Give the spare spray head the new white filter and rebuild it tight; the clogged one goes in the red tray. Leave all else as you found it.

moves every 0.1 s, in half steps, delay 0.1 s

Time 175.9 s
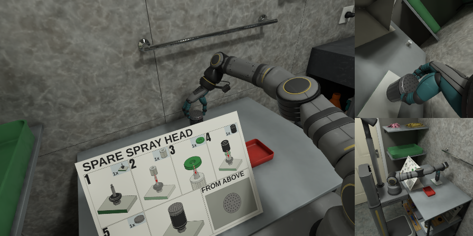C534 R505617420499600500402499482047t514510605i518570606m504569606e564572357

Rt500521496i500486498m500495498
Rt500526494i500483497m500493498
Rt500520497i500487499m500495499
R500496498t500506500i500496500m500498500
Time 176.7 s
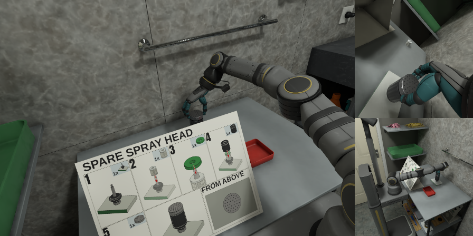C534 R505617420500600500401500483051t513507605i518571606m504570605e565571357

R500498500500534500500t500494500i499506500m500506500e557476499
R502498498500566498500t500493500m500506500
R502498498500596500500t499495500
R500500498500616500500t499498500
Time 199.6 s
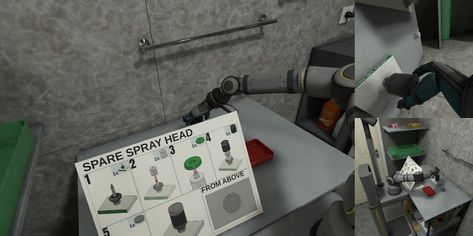C534 R505624419486584552404500473068t513499605i518580606m504580605e592564352

Rt500511500i500490500m500489500
Rt500504500i500497500m500495500
Rt499500500i500501500m499500500
Rt500516498i499491499m500495499
R502496500t502533493i499479497m500489498
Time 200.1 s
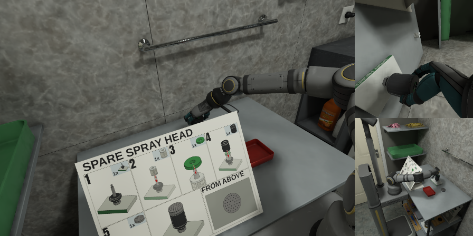C534 R505623419486584552404500473052t513507605i518572606m504571605e592564352

R500478500t504544485i499471493m500484496
R500456500t504540487i499473494
R500434500t503538488m501483496e503480493
R502424500t502532492i500477496m501486498e502476492
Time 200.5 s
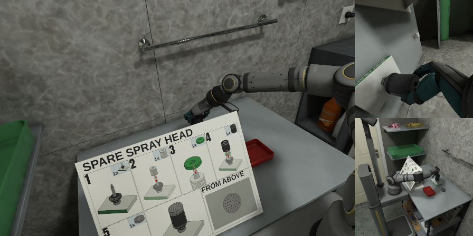C534 R505620419486584552404500473047t513511604i517570605m503570605e593563352

R502424500t501524495i500483497m501489498
R506430503500502500500t500517498i500488499m501492499
R523450508500504500500t500512498i500491499m501493499
R546468517500508500500t499510499i500493499m500494499
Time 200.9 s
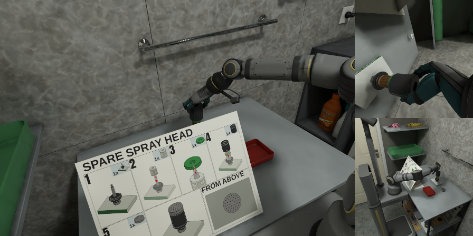C534 R506608419486584552404500474048t513509605i518570605m503570605e593558350

R578488527500514500500t499508499i500495499m500495499
R599496535500518500500t500510499
R614506542500522500500t501516498i499491499m500493499
R620512543500522500500t501525496i499486499m500491498
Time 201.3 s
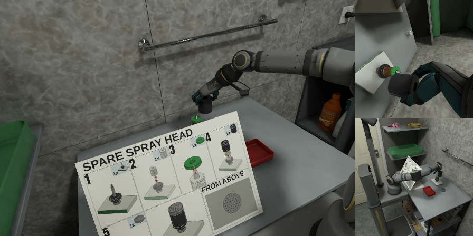C534 R517604423489584553402500480049t513508604i518569605m503570605e598557347

R624518544500522500500t502529494i499483498m500489498
R624524544498522500500
R620532543498522500500t501526495i499484498e540530483
R616540543500522500500t501523496i499486498m501490498
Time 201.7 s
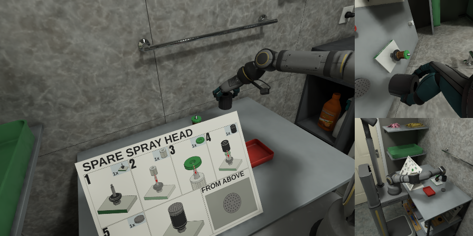C534 R538607430496584554400500493048t513509604i518569605m503570605e606558343

R611548539500522500500t501520497i500488499m501491499
R601554536500520500500t500517498i500490499m501493499
R586562531500520500500t500514499i500492500
R570566526500518498500t500512499i499493500m500494499
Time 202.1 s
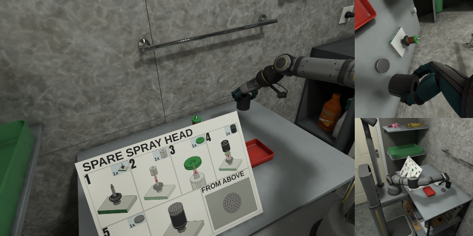C534 R558615437503584554400499506048t513509604i518569605m504570605e612565341

R555572521500516498500
R540574514500514498500t501517498i499490499m500493499
R525572509500512500500t501524496i499486498m501490498
R513566505500512500500t501526495i500484497
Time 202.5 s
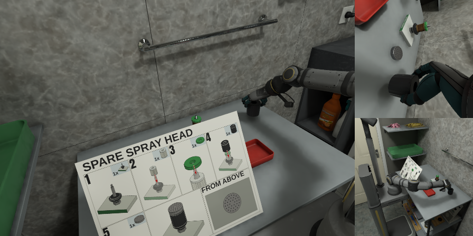C534 R569627441509584553401500516049t513508604i518569606m503570605e614571341

R504552503m501489498
R500536500t501524496i500486498m500490498
R500518500t501522497i499487499m500491498
R500506500t501520497i499489499m500492498
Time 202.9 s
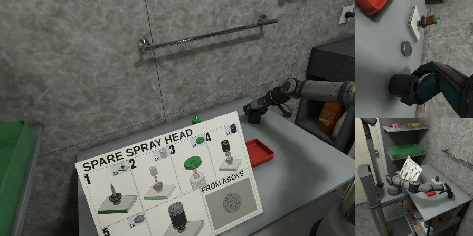C534 R571637442511584552402500521048t513509604i518569605m504569605e613574342

Rt501517498i499491499
Rt502516498m500493499
Ri499491499
Rt501512499i500493499m500495499
Rt500504500i500498500m500498500
Rt500499500i500501500m501500500
R500500500t500499500i500501500m500501500
Rt500499500i500502500m500502500
Rt500498500i500502500m500503500
Rt501494500i500506500m500506500
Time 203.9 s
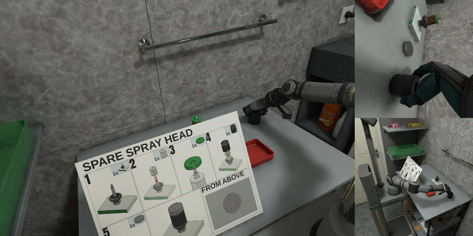C534 R571638441511584553402500521053t512506604i518571605m503572605e613575342

Ri500506500m500506500
hold
Rt500499500
hold
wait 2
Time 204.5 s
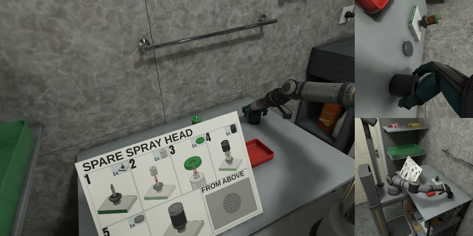C534 R571638442511584553402500521064t512501604i518577605m503578605e613575342

hold
R500496500
R500478500
R498456500
R492436498496496499500
R482428497490494500500
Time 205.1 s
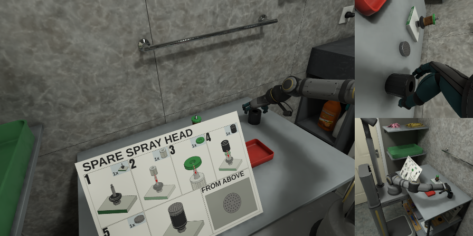C534 R571633442511584553402500521064t512501604i518577605m503578605e614573342

R465428491484490501500
R446430484479488502500
R419438474475486501500e461474521
R400444469473486501500
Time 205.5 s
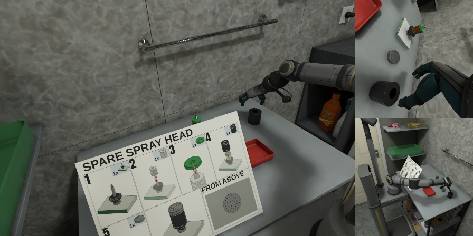C534 R564621439508589545401501516064t512501604i518577605m503578605e610567343

R385452464471484501500
R379460463471484501500
R375470462471484501500
R371478459471484501500
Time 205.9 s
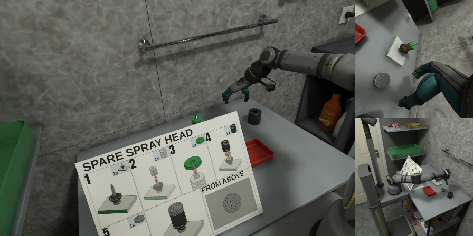C534 R545613433504595530400502506064t512501604i518577605m503578605e601562348

R371482459471482503500
R371486459471482503500
R377494460471484503500
R385500464473486501500
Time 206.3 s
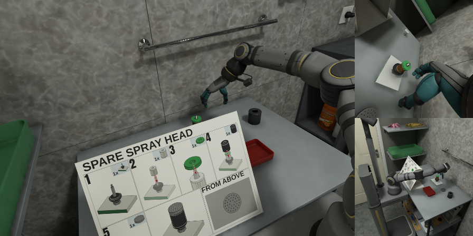C534 R522610425501599513400502495064t512501604i518577605m503578605e586563354

R408506470480488500500
R433508479485490501500
R462506487
R483504495496498501500
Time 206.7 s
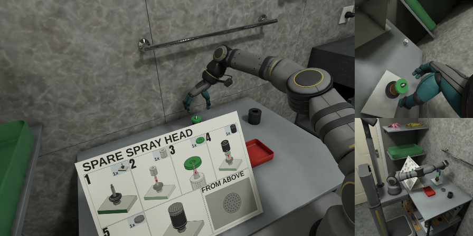C534 R506611420500600501401500488064t512501604i518577605m503578605e569567356

R496500499
hold
hold
R500518500t500502500i500499500m500499500
R500538500t501512501i500492501m500496500
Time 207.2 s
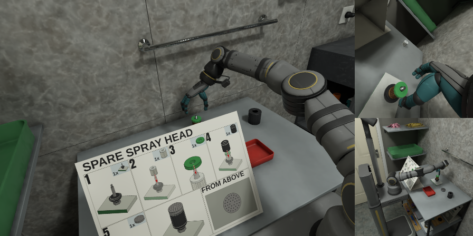C534 R505612420500600500401500488064t512501604i518577605m503578605e566568357

R500552500t500503500i500497500m500498500
R502548500t500508500i500494500m500497500
R500532498t501522497i500485499m500492499
R502518498t500503500i500497500m500498500
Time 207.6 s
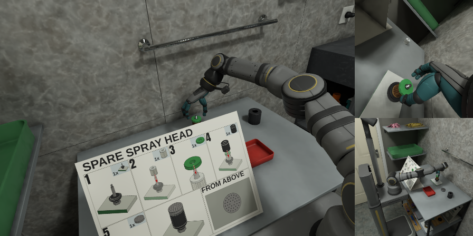C534 R505619420500600500401500488054t513507605i518572605m503575605e567571357

R502506500t500493500i500504500
Rt499487500i500509500
hold
Rt500497500i500502500
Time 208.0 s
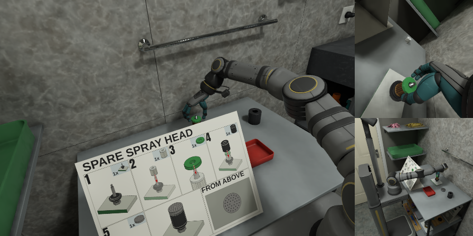C534 R505621420500600500401500488051t513508605i518571606m503573605e568572357

hold
Rt500504500i500498500m500497500
R500498500500500498500t500510500i500492500m500492500
R500498502t500512500i500489500m500489500
Rt500504500i500498500m500498500
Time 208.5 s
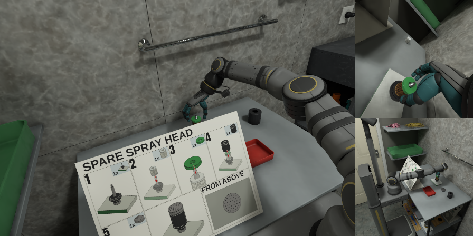C534 R505621420500600500401500488050t513508605i518571606m503570605e568572357

Rt501517497i500489499m500494499
Rt500502500i500496500m500497500
Rt501509498i500492498m500495499
Rt502523493i499482496m501491498
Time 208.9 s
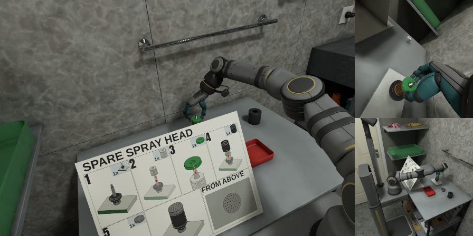C534 R505621420501600500401501488034t513517604i518564606m503564605e567572357

R500496500t504536486i499476493m501488496
R500478500t503532488i499479494m500490497
R502460498t503529490m500489497
R513452498t502524493i500483496m500490498e513484496
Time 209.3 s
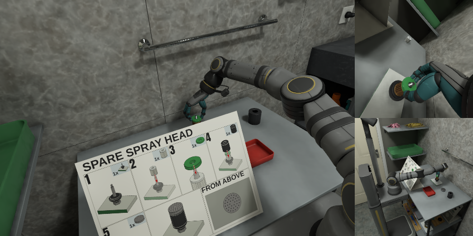C534 R505620420501600500401501488032t513518604i518562605m504563605e567571357

R527460497500502500500t502518495i500487497m501493498
R558474497500506500500t502513497i500490498m501495499
R586486496500512500500t501509498i499493499m500496499
R613498495500514500500t501507499i499495499m500497499
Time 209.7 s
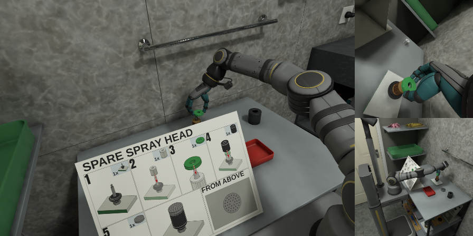C534 R509613420501600500401501489033t513517604i518562605m504562605e572568357

R625506493500516502500t501505499i499496499
R632514493500516502500t501507499i500495499
R632520491500516500500t501513498i500492499m500496499
R630528492498516500500t501519496i500489498m500494499
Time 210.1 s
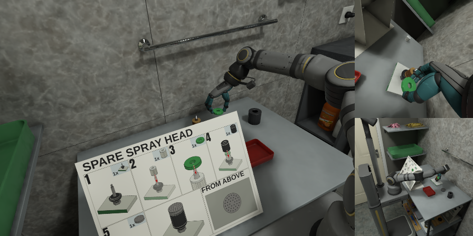C534 R529614419500600501400500498034t513516604i518562605m503562605e591563352

R628534492498516500500t502523494i499486497m500493498e579508460
R622546493498516500500t501521495e570518463
R613552493500514500500t501518496i499488498
R597560494500514498500t501516497i500489498m501494499
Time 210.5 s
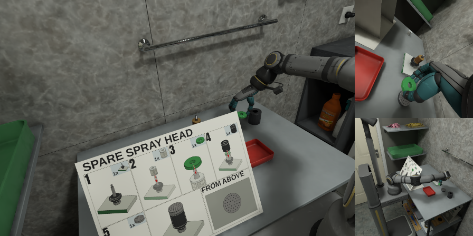C534 R552620417500600500400500508032t513517604i518562605m503562605e606564345

R582568497500512498500t501514497i500491498m501495499
R564574498498512498500t501512498i500492499m500496500
R547578499498510500500t501510498i499494499
R531576498500510500500t501508498m500497499
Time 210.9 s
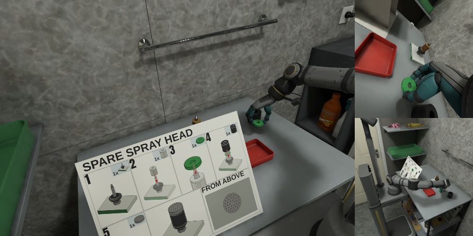C534 R567631416500600500401500516033t513517605i518562605m504562605e613568341

R516570499500508500500t500507499i500495499
R506552499t500506499i500496499m500498499
R502536500t500510498i500494499m500497499
R500518500t501515497i499491499m500495499
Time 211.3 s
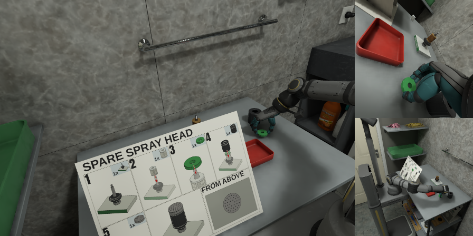C534 R571643416500600500402500521034t513516604i518562605m503562605e615574341

R500508500t502519496i499489498m501494499
hold
Rt501516497
Rt501513497i500491498m500495498
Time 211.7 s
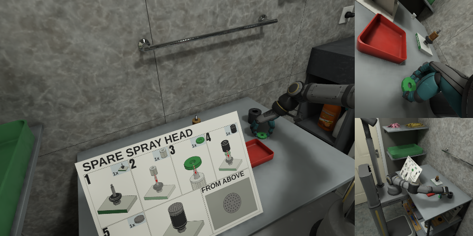C534 R571646416500600500402500521033t513517604i517562606m503562606e615575341

Rt501511498i500493498
Rt501509499i500494499m500496499
Rt501508499i500495499m500497499
R498498502t501513498i500493499m500496499
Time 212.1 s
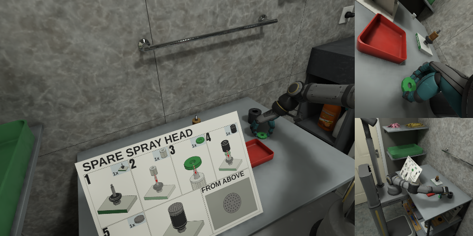C534 R571646416500600500402500521033t513516604i518562605m503562605e615575341

Rt501514497i500492499
hold
Rt501512498
R500500500
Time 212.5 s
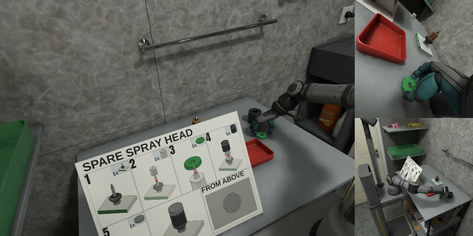C534 R571646416500600500402500521033t513517604i518563606m503562605e614575341

Rt500510498i499492499
Rt500505499i500496499m500498499
Rt500501500i500501500m500500501
R500498500t500499500m500501500
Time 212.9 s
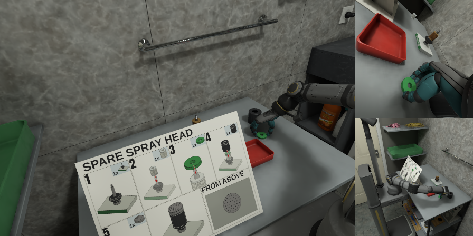C534 R571646416500600500402500521034t513516604i518562606m503562605e614575341

Ri500502500m500502500
Rt500498500i500502500m500502499
Rt500498500i500503500m500503500
R498486500502500500500t500493500i500506500m500507500
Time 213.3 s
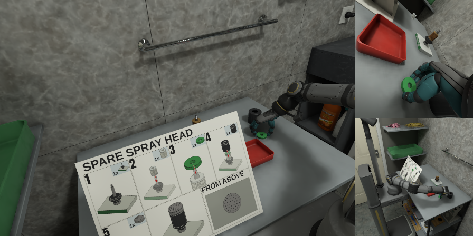C534 R571646416500600500402500521038t513514605i518565606m503564605e614575341

R498466500502498500500
R492442500504494501500e503476493
R484424499506490499500t500498500i499501500e502468492
R471416501508486500500e497466495
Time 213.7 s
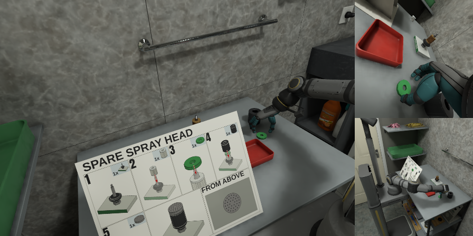C534 R570639416500600502402500519050t512508605i518570606m503571605e615572340

R457416500508484500500
R438422502508482502500
R424428504508482502500
R407434505510480502500
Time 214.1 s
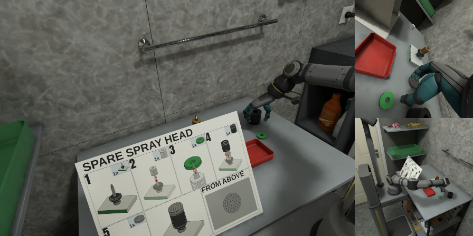C534 R563625416500600507400499509050t512508605i517570606m503571605e613566340

R393440504512480500500
R379450503512478500500
R371458504512478500500
R365466505512476500500
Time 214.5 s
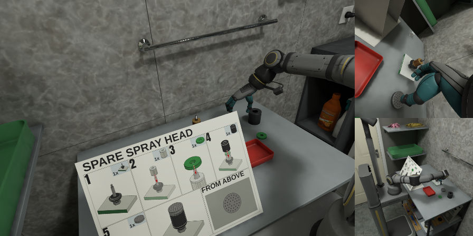C534 R544615417499599513400499497050t512508605i517570606m503571605e606562344

R363474504514476501500e426504537
R365482505514476501500
R371490504512478502500
R387498503512482502500
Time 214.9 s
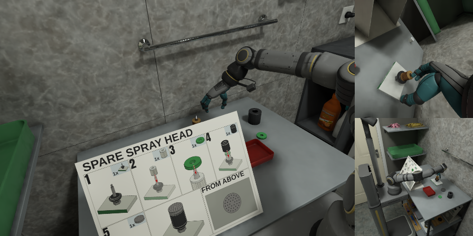C534 R520611419496598521402500482050t512508605i517570606m503571605e593561351

R414506502510486502500
R445508502506490501500
R471504503
R487502502502498500500
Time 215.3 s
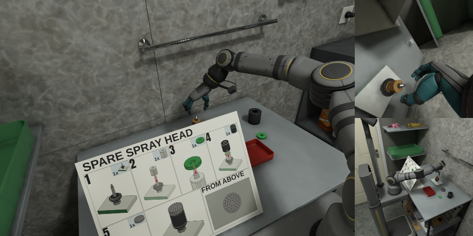C534 R506612419494597525403500474050t512508605i517570606m503571605e581564355

hold
hold
hold
hold
R506516499
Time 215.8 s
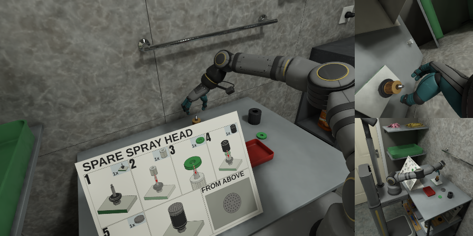C534 R505612419494597525404500474050t512508605i517570606m503571605e580564355

R510534500
R510552500
R506556499
R502554498
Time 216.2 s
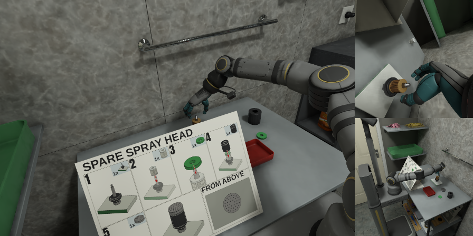C534 R506618419493597525404500474050t512508605i517570606m503571605e581566355

R502548500
R502532500
R500518500
hold
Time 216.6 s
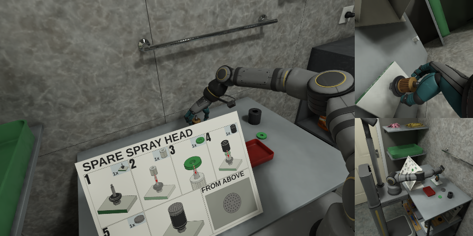C534 R506626419493597525404500473050t512508605i517570606m503571605e582569356

R500500500
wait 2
R498498500t500506500i500495500m501494500
R496498499498500502500t500511500i500489500m501489500
Rt500512500i500489500m500488500
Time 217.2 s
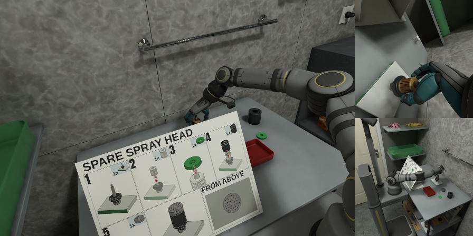C534 R506626419493597525404500473046t513510605i517568606m503568605e581570356

Rt500505499i500497499m500498499
Rt501517496i500490497m500495498
R500500502t503530489i500481494m500491497
Rt505538482i499474490m500486495
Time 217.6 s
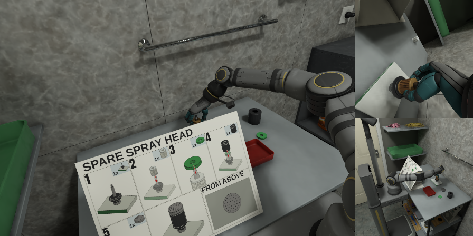C534 R506626419493597524404500473028t513520604i518560605m504562604e581570356

R500496500
R500478500t505537482i499473490m501484495
R500454500t503536482m501485495
R500432500502500498500t501532485i502476492m501487496e499474496
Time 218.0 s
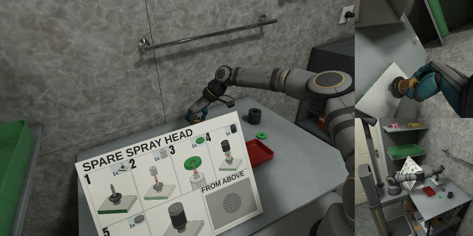C534 R505624419493597524404500473025t515522604i517559605m503560605e581570356

R502424500t500527489i499481494m501490497
R504426499t500520493i498487496m501492498
R509438494500502500500t500514496i498491498m501494498
R530456481500508500500t500511498i499493499m500495499
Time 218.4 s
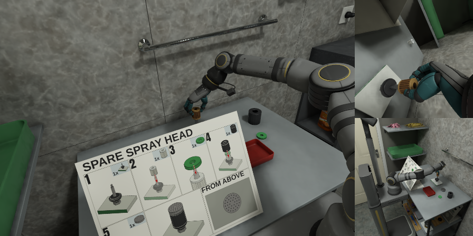C534 R506612419494597525404501473026t513521604i518559605m503560605e581565355

R552474463500512502500t500508498i499495499m500496499
R578490444500518502500t500507499i499496499m500497499
R595500429498520500500t500508498
R604510422498522500500t501513497i499492498m501495498e613456420
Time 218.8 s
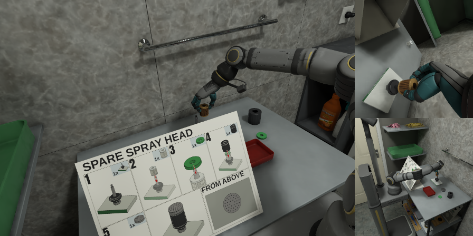C534 R515607412495596526402500481028t512519604i518559605m503560605e591558350

R609520419498524500500t502522494i499487497m501492498e604462412
R607528421498524500500t503528490i499483495m501490497
R604536422498524500500t503528489i500482494
R595546429498522500500t502526490i500483494
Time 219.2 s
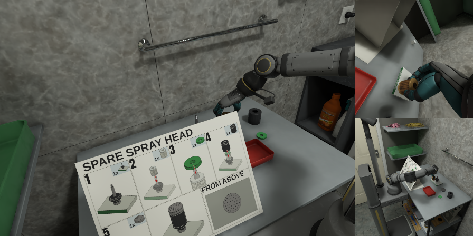C534 R534611398499596527400500496026t512521604i517558605m504560605e610550335

R583552439498520500500t502524492i499484495
R566562452498518500500t502522493i498486496m500491497
R552566463498516500500t502519494i499489497m500492497
R533564476498514500500t502515496i500491498m500494498
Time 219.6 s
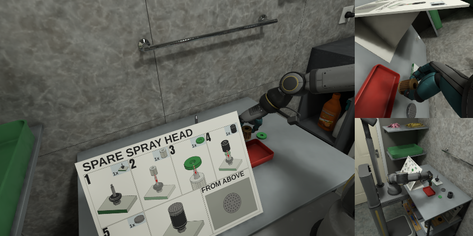C534 R548620388502597526400500508026t512521604i518558605m504560605e619547321

R519554485498512500500t501512497i500493498m500495498
R507536495t501511498i499494499m500495499
R502518498t501510498
R500506500t501515496i499492498m501494498
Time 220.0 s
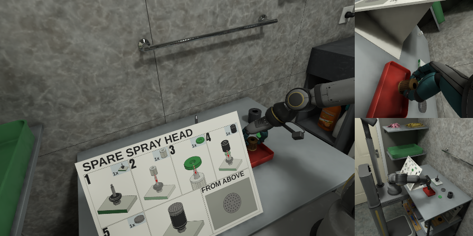C534 R551629385504597525401500514027t512520604i518559605m503560605e620547319

Rt502519495i499489497m501493498
Rt501518495
Rt502522493i500487496m500491497
hold
R500502502
